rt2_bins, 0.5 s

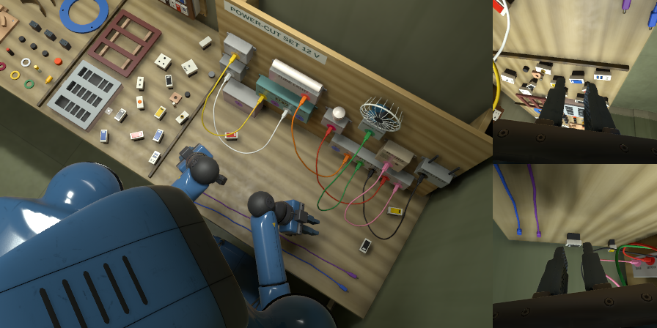R 369 -172 101, 23 -71 -67, 91 40 -12, 24. L 347 264 156, 20 51 -84, -97 22 -10, 28. Base. Camera 92 -121 1530, 23 15 -96, 53 -85 -1

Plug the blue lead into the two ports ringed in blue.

0 81 46 106 130 112 60 191 75 107 81 134 137 170 180 128 128 128
